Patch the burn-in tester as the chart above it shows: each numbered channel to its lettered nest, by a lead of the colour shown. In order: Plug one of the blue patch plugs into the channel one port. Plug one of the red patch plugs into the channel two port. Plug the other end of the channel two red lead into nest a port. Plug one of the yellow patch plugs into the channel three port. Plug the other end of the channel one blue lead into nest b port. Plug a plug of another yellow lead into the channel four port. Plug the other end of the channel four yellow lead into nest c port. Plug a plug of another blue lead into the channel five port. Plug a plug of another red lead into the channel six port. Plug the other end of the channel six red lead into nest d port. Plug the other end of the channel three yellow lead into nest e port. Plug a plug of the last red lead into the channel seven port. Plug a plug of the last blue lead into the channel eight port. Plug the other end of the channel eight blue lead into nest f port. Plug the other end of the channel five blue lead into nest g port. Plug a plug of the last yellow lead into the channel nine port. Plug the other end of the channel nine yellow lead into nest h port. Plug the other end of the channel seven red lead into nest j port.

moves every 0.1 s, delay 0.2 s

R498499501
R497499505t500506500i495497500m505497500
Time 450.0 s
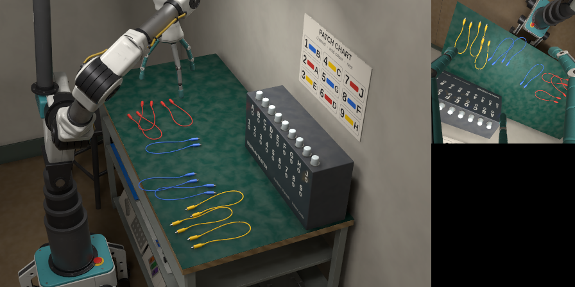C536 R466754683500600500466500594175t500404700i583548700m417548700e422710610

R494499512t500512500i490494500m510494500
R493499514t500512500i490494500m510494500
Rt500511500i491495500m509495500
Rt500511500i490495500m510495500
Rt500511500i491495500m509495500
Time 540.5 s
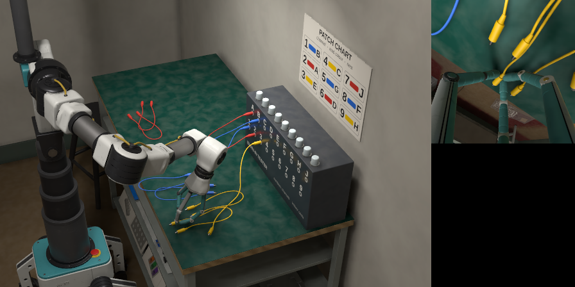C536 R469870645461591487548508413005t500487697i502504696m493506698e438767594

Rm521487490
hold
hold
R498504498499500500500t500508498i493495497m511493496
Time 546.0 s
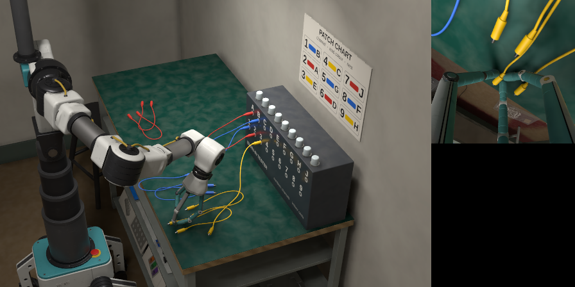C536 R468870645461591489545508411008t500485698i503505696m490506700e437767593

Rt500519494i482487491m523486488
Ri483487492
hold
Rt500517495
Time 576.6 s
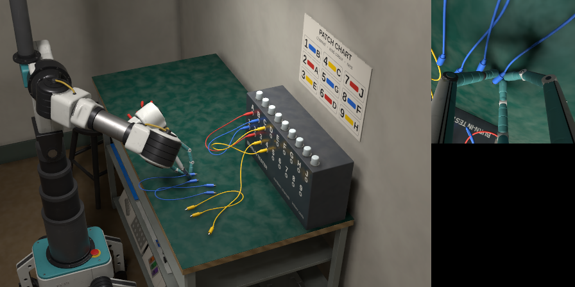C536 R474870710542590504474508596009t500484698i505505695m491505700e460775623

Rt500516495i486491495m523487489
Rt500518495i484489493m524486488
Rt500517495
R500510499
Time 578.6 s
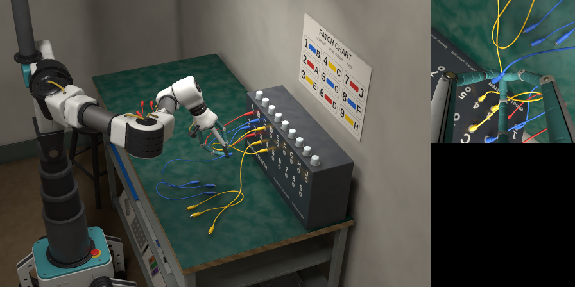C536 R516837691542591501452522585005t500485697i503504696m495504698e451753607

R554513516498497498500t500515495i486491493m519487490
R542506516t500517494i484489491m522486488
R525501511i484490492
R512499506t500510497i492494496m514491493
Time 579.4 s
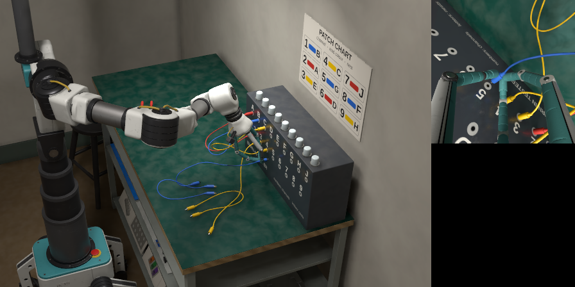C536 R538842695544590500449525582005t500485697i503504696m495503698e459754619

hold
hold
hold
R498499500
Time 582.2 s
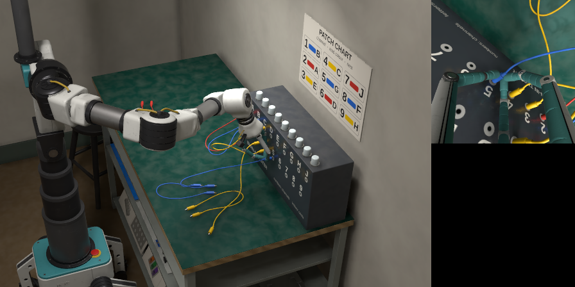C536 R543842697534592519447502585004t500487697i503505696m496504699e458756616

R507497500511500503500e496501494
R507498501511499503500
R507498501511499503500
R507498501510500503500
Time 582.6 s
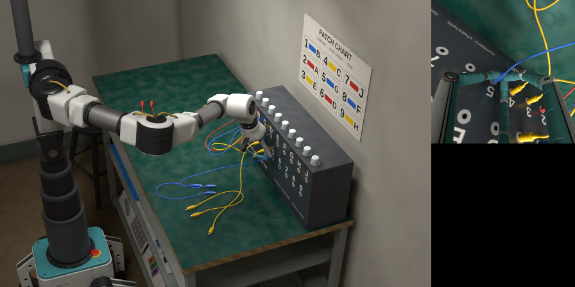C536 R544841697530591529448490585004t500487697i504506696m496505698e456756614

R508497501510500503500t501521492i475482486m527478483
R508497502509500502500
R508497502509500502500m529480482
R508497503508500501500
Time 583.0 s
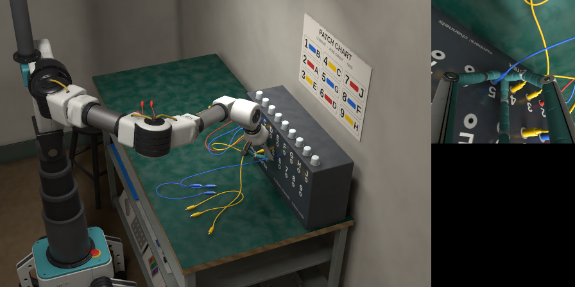C536 R544841697526588539448478583004t500488697i505506696m497505698e455757612

R499499502498500499500
hold
hold
hold
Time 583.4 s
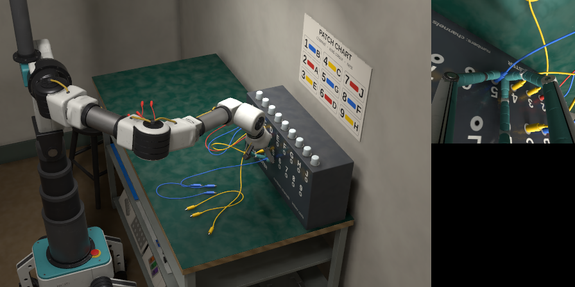C536 R544841697525587542449475582004t500488696i505506697m498505698e455758612

hold
hold
R501499503499500499500
R502499504498500499500
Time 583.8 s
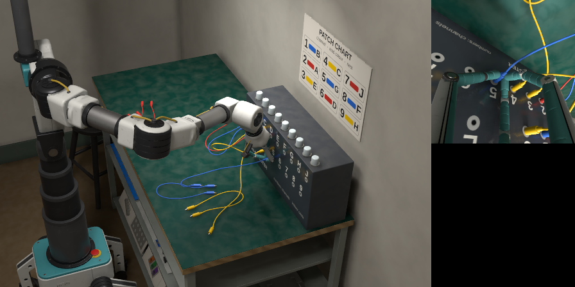C536 R544842697525588540449478583004t500488697i505506696m498505698e455758612

R503499505495500498500
R505498507493499497500
R505498507492499496500
R506498507493499496500
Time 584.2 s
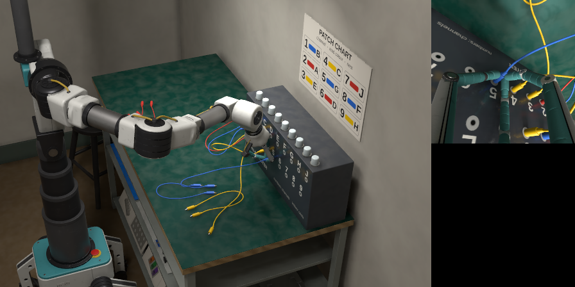C536 R544842697526590535448483584004t500488697i506506697m498505698e456757613

R506498506498500498500
R506498504504500500500
R506498503508500502500
R506498502510500502500
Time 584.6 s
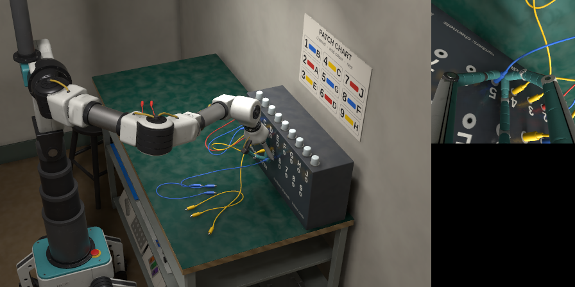C536 R545842697527591532448486584005t500488696i506506697m499505698e457757615

hold
hold
hold
hold
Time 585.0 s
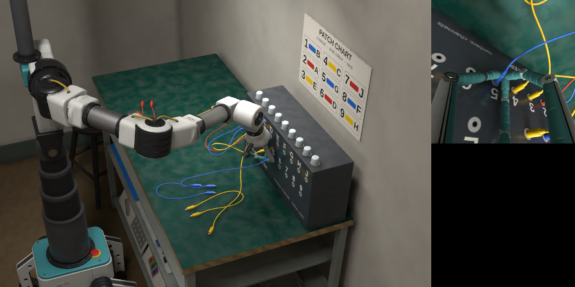C536 R545842697525589539449478583005t500488696i507506697m499505698e456758613

hold
R501497504t500511497i486491494m514489493
R498497503t500499500i500500501m500500501
R497497503m499500500
Rt500499500i500501500m498500500
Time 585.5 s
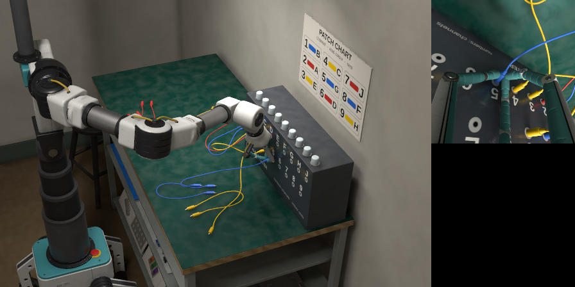C536 R545842697525588539449478583007t500487697i508506697m499506699e455758613

Rt500499500i500500499m498501499
Rt500498500i501501499m498501500
Rt500493501i506502500m491503500
Rt500490502i507503501m487504501
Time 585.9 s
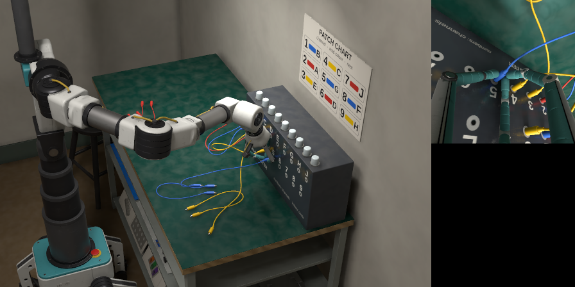C536 R545842697526588540449478583011t500484697i510508698m496507698e455758612

Rt500494502m488503501
Rt500499501i503501501m492502501
Rt500503501i502500501m492501501
R498499501499500495500t500503500m491501501
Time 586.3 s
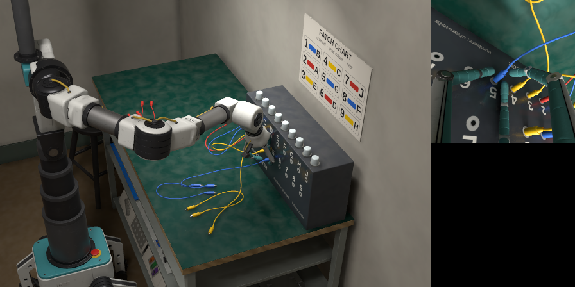C536 R544842697526588540449478583027t500476699i516510699m488510699e455758612

R497499500498499489500t500502500m490501501
R495501499497499480500m489501501
R492502499496498473500
R490503500495497469500m493500501
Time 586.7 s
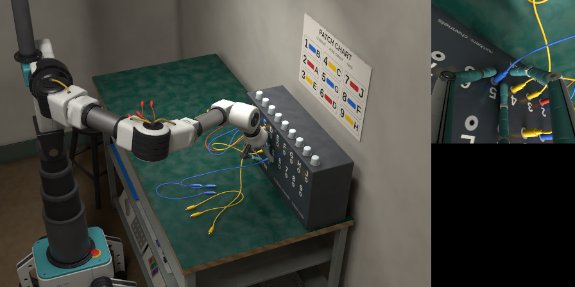C536 R545842696534586538446484583028t500479699i518510699m483511699e452759609

R487503502496497467500
R488503502496497466500m503499500
R488504502496497466500m505499499
R489504500496496465500
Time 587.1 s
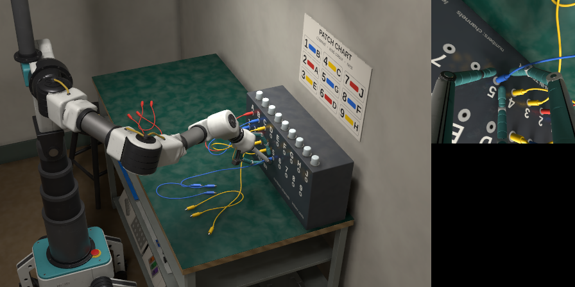C536 R544843696560572535443508582032t500479699i518510699m477511700e445767601

R489506500496496464500m503500500
R490507499496496463500
R490508499496496463500i501500500
R491508499497496465500
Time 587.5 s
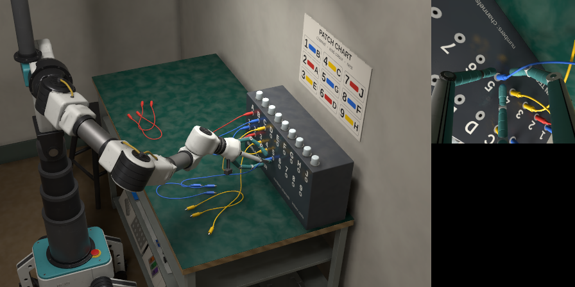C536 R543843695582547534448533579029t500479699i517510699m482510700e440778598

R492507499498497470500
R493505500498497476500
R495502501499498484500
hold
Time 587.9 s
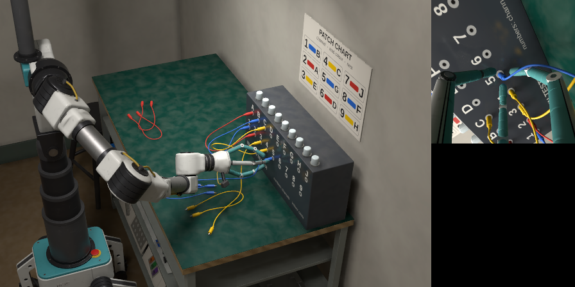C536 R541844695592519535460551576028t500479699i518510699m482510700e438788599

hold
hold
Ri501501500
hold
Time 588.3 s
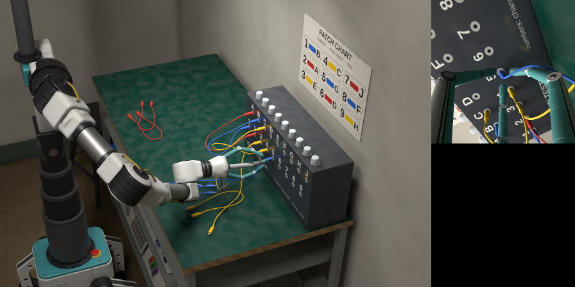C536 R541844695592512536463554576029t500479699i518510699m482510700e438790600

hold
R499499501t500503500i498498500m503498500
R499499502t500504500i497497500m505497500
Rt500504500i496497500
Rt500504500i496498500m505497500
Rt500504500i496498500m505497500
Rt500504500i496498500m505497500
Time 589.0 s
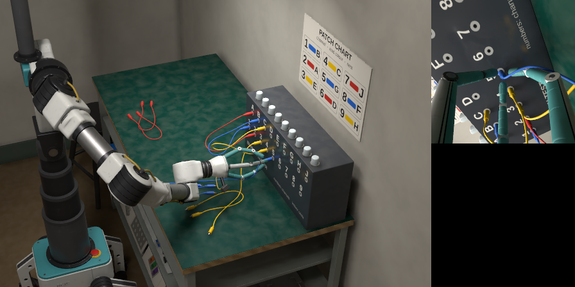C536 R541844695592512536463554576020t500483699i515508699m487508700e438790600

Rt500504500i496498500m505497500
Rt500504500i496498500m505497500
Rt500504500i496498500m505497500
Rt500504500i496497500m500500499
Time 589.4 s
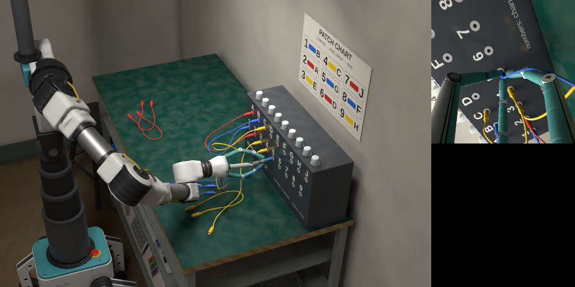C536 R541844695592512536463554576008t500489699i510506699m493504700e438790600

Rt500501500i499499500m503498499
Rt500508497i490494496m511493495
Rt500509497i489493495m513492495
Rt500509497i488493495m513492495
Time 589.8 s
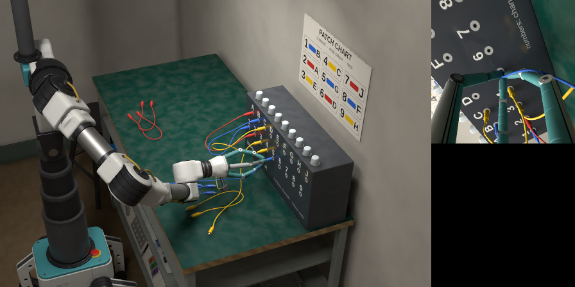C536 R541844695592512536463554576003t500491699i508505700m495503700e438790600

Rt500510496i487492494m514492494
Rt500511495i486491493m515491493
Rt500512496i484490493m516491493
Rt500513495i483489492m518490492
Rt500514495i482489491m519489491
R499497501t500515494i481488490m520488490
R499496502t500516494i479487490m521488490
R500495503501500501500t500517493i478486489m522487488
R502496503502500501500t500518493i477485488m523486488
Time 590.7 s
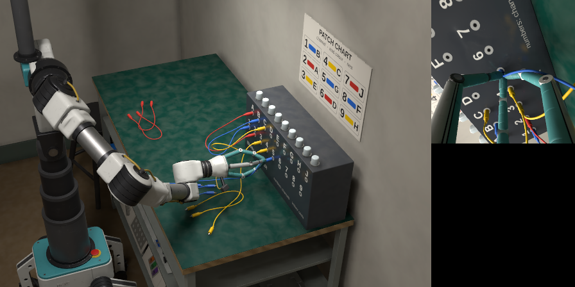C536 R541843695592512536463554576000t500493698i507505699m497502699e438790600

Rt500519492i476485487m524485487
Ri474484487m525485487
Rt500520491i473483485m526484485
Rt500521491i472482485m528483485
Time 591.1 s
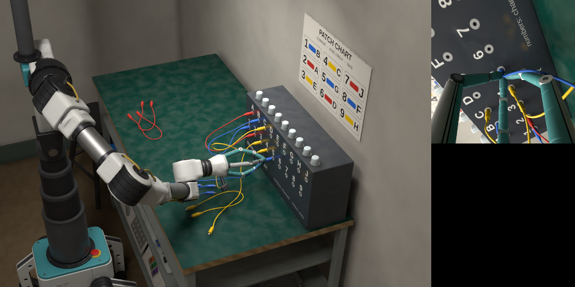C536 R541843696592512537463552577000t500493698i506506699m498502699e438790600

Rt500522491i471481484m529482484
Rt500523490i470480483m530482483
R502498501
R501498501t500515493i479485488m520487488
R500498500t500499499i497496497m500499497
Rt500488501i510503500m486507501
Rt500486502i513505501m483509502
R498498501t500487502i514506501
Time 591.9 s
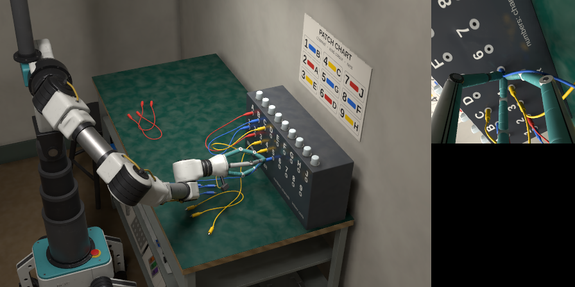C536 R541843696592512537463552577004t500489698i507506698m495503697e438790600

Rt500496501i506503501m495503501
R498500500499500500500i501500500
R498501498498500499500t500502500
Ri499499500
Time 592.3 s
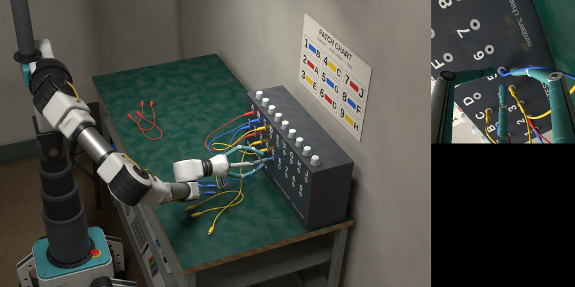C536 R541843696592512537463552577031t500478700i519511699m481511700e438790600

R498500498
Ri499500500
hold
hold
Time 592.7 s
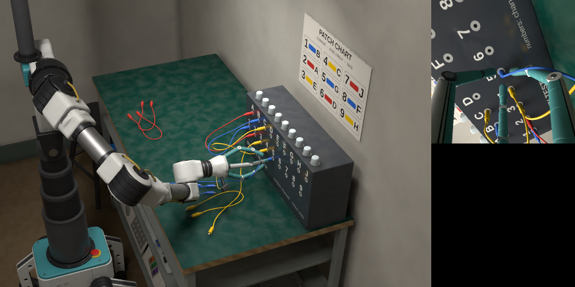C536 R541843695592512537463554576029t500479700i518510699m482511700e438790600

R499499500t500503500i498499501m503498500
R500500499t500505500i496498500m505497500
Rt500505500i496497500m505497500
Rt500505500i495497500m505497500
Rt500505500i496497500m505497500
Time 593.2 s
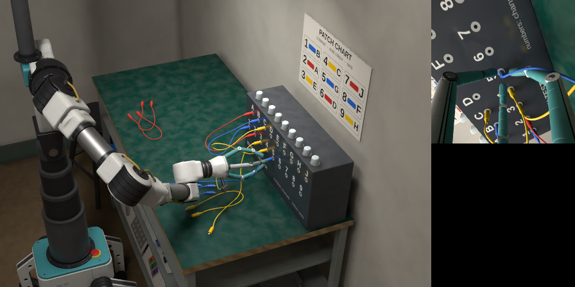C536 R541844695592512536463554576021t500483700i515509700m485509700e438790600

Rt500505500i496497500m505497500
Rt500505500i495497500m505497500
Rt500505500i495497500m505497500
Rt500502500i495497500m500500499
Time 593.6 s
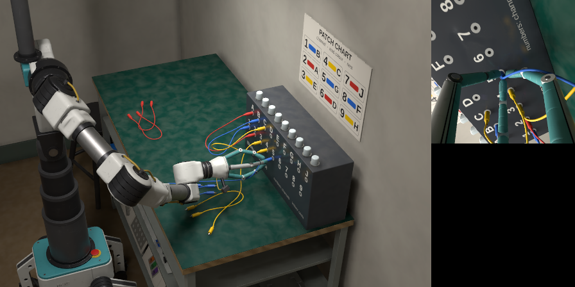C536 R541844694592512536463554576008t500490700i509505700m491505700e438790600

Rt500507497i492495496m509495496
Rt500509496i489494495m512493495
Rt500510497i489493495m513492496
Rt500510497i488493495m513492495
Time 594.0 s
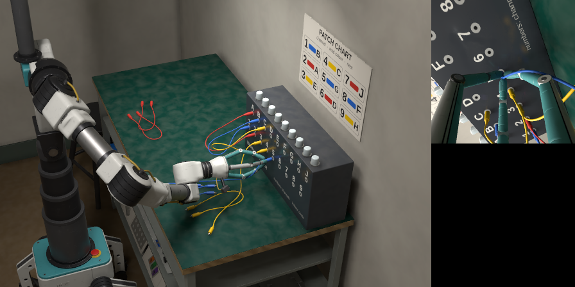C536 R541844694592512537463554576003t500492699i506504700m493504699e438790600

Rt500511496i486492494m514491494
Rt500512495i485491493m516490493
Rt500513495i483490493m517490493
Rt500514495i482490492m518489492
Rt500515494i481489491m519488491
Rt500516494i479488490m521487491
R499498502t500517493i478487489m522486489
R499497503t500518492i477486488m523486488
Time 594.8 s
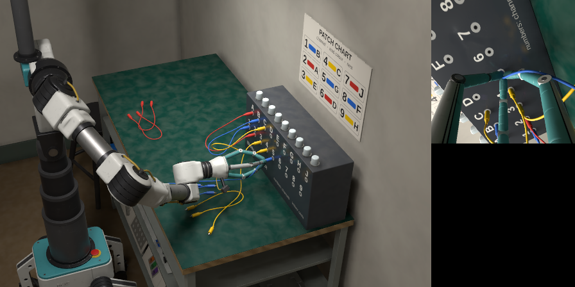C536 R541844694592512537463554576001t500494699i506504700m494504699e438790600

R501496504501500501500t500519492i476486487m525485488
R502497504502500501500t500520492i474485487m526484487
R503497502t500520492i473484486m527483486
Rt500521491i472483485m528482485
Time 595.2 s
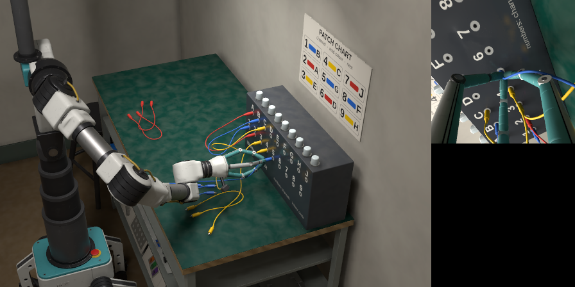C536 R541843695592512537462553576001t500495698i506504700m494505699e438790600

Rt500522490i471482484m529481484
Rt500523490i470482483m530481483
R503498501500501500500t500524489i468481482m532480482
Rt500524489i467480481m533479481
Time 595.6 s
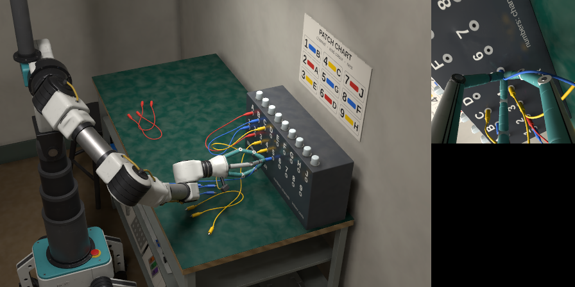C536 R541843695592512537462552577000t500495698i506504700m494505699e438790600

Rt500525488i466480480m534479480
Rt500526488i465479479m535478479
Rt500527487i464479478m536477478
R504498500503500501500
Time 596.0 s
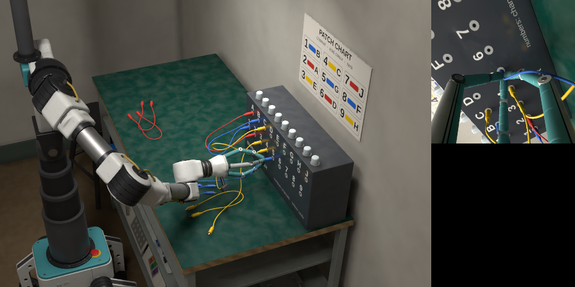C536 R541843695592512537462552577000t500496698i506504699m494505699e438790600

R505497499506501502500
R506497499512501504500
R508497499516501506500
R509498500519501508500
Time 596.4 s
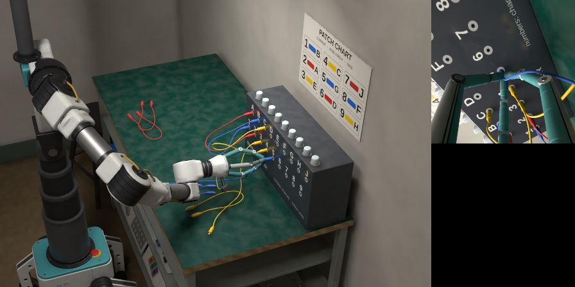C536 R541843695592512538461547579000t500496697i506504699m494506699e437790600

R510498500520501508500
R511498500520501508500
R511499501518502507500
R512499501516502506500
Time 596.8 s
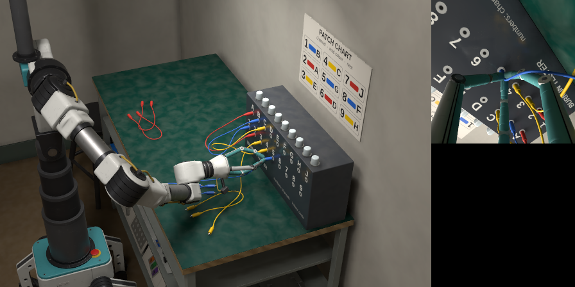C536 R541843695591511541458524588000t500497697i506504699m495507699e437790599

R512499502514502506500
R513499502512501505500
R513499502510501504500
R509498501507501503500
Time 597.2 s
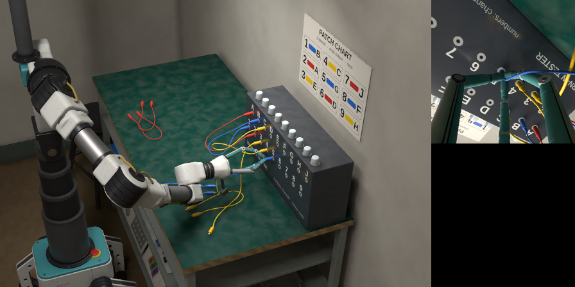C536 R542843696590511542457509590000t500497697i507503699m495507699e436791599

R509498502
hold
hold
hold
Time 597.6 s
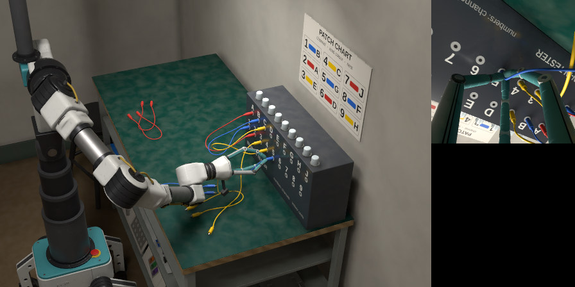C536 R543843695590511542457502590000t500497697i508502699m496508699e436791599

R503498500t500522490i466483481m531477482
R499498498t500506497i482492491m514486492e500496498
R498498498t500489501i503504498m494498499
Rt500483503i510509500m486503501
R497498500t500483503i512511501m484504502
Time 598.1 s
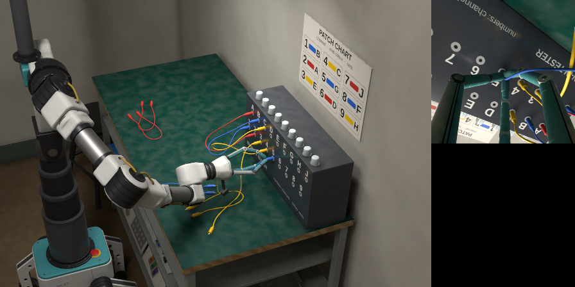C536 R543843695590511542458502591003t500493697i508501698m495507698e436791599

Rt500491502
Rt500498500i503501501m497501500
Rm501500500
Rt500501500i499499500
